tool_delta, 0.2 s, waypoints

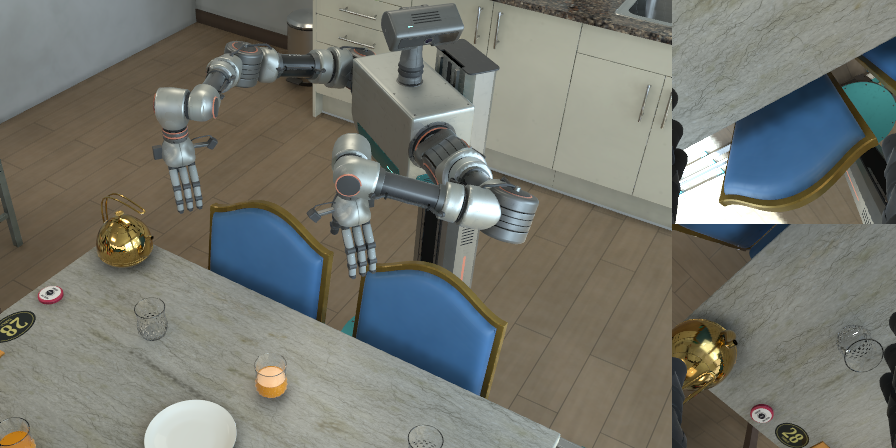R -358 1179 1686, 0 100 0, 39 0 -92, 126, tips 0 -75 145, 23 74 147, 0 74 147, -23 74 147. L 46 1128 1398, 0 100 0, -39 0 92, 126, tips 0 76 145, 23 -74 147, 0 -74 147, -23 -74 147. Base. Camera 1490, 1 61 80, 100 -2 0

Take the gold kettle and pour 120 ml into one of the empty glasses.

R500500500500500500500 L500499500 B513482521
